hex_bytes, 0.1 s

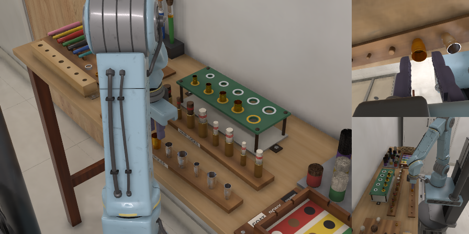R -89 700 901, 0 100 0, 62 0 -78, 28. Base. Camera 765, -3 60 80, 100 5 0

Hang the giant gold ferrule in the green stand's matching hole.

7FF80685A8008008009C4800800800
